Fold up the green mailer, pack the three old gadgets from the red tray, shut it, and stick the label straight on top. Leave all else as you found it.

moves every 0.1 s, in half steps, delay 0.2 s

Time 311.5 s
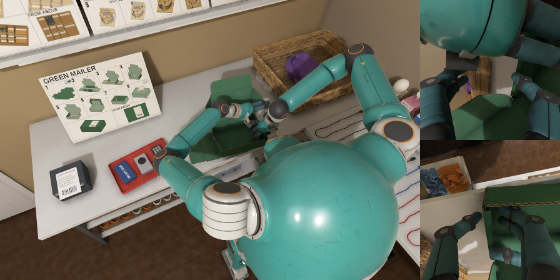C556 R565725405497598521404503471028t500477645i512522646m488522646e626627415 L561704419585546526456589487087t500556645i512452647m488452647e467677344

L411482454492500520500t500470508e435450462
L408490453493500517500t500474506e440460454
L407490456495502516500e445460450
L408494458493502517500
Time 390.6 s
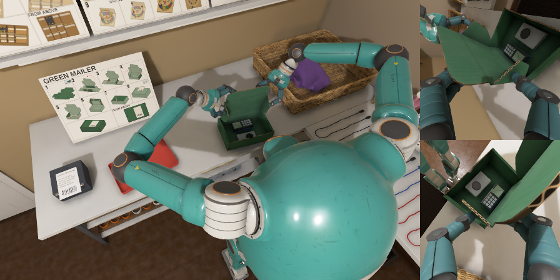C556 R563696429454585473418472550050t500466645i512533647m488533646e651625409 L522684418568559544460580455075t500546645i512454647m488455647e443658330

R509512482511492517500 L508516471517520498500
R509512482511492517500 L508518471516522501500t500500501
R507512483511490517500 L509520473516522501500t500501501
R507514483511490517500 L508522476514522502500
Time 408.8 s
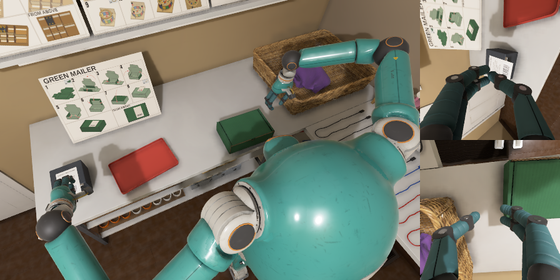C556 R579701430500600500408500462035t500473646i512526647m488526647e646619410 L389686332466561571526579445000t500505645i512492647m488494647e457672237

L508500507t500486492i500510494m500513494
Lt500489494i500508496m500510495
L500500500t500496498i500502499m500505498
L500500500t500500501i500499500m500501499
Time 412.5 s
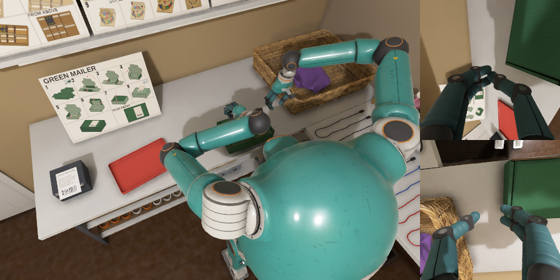C556 R579701431501600500408500461035t500473646i512526647m488526647e646619410 L526688407469563572524578442000t500504645i512494646m488496646e474673352

L574514504505502502500e569472534
L537510501e533490512
L506508499
L497504499
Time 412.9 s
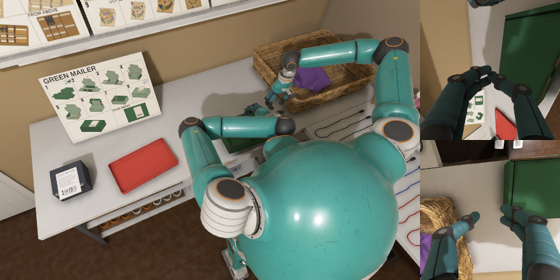C556 R579701431500600500408500462035t500473646i512526647m488526647e646619410 L546691409469559575522581446000t500504645i512495646m488496646e490661365

hold
hold
L456492498496500497500
L410484495494498497500t500504500i500496500m500497500
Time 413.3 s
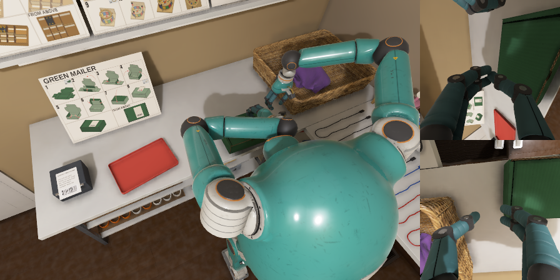C556 R579701431500600500408500461035t500473646i512526647m488526647e646619410 L547692409469559575522581446000t500504645i512495646m488496646e490661365

L390482492492498497500t500513501i500489501m500487501e394480465
L393484493492498497500t500518501i500484501m500482500e397474457
L393482494492498497500t500516501i500486501m500484500e398474447
L394482492492498497500i500491500e402472438
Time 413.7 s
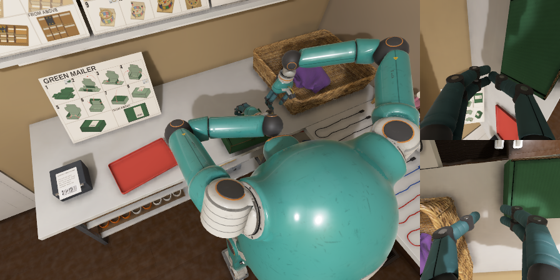C556 R579701431500600500408500461035t500473646i512526647m488526647e646619410 L531689408470562572524578443000t500508645i512491646m488493646e475659360

L393488485492498497500e407472429
L394490483495498498500e413470419
L396496477495498498500e420472411
L397500475e426468401
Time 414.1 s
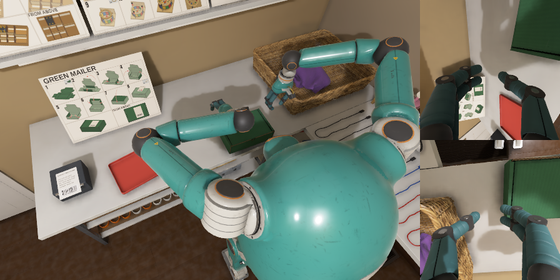C556 R579702431500600500408500462035t500473646i512526647m488526647e646619410 L508686405470567568526574439029t500524646i512478647m488478646e453653346

L398502472496498497500e434464395
L395498471e446456391
L397502470497498499500e455452391
L398502469497498499500
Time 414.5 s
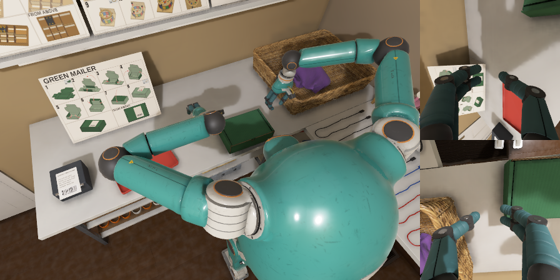C556 R579701431500600500408500461035t500473646i512526647m488526647e646618410 L485685399471569566528572437030t500524646i512477647m488477646e437646324

L400504464
L406508454
L407508447
L409510441
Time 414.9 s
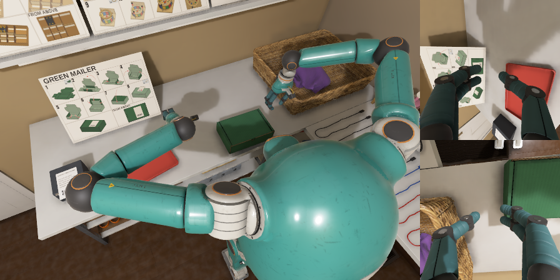C556 R579701431500600500408500462035t500473646i512526647m488526647e646619410 L462686392470570565529571436030t500524646i512477647m488477646e430635300

L409512441
L410512443503500501500
L411510442
L409512441
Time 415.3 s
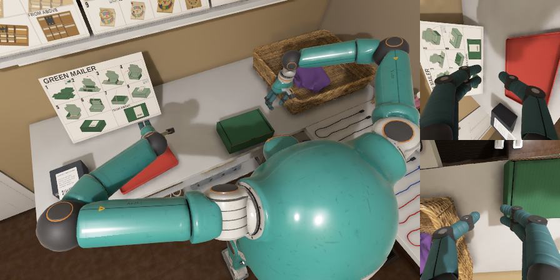C556 R579701430500600500408500462035t500473646i512526647m488526647e646619410 L440688378470570565529572437030t500524646i512477647m488477646e433616274

L412512440503500501500
L419514436505500502500
L427516432505500502500
L435518435505500502500
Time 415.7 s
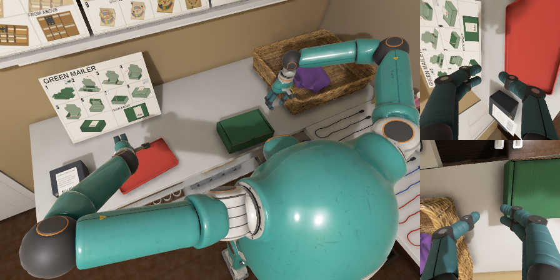C556 R579701431500600500408500462035t500473646i512526647m488526647e646619410 L423690366470568566528573438030t500524646i512477647m488477646e437607267

L445516441
L453516448504498503500
L455514451504498503500
L461512459504500503500e508526462
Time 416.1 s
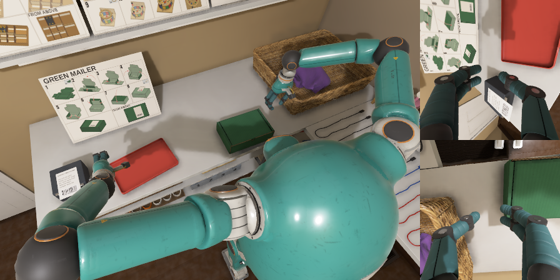C556 R579701431500600500408500462035t500473646i512526647m488526647e646619410 L408694352469566568527575440030t500524646i512477647m488477646e441603262

L468510465e508528462
L473508469503500501500e510532463
L471506470503500501500e513536460
L472508472
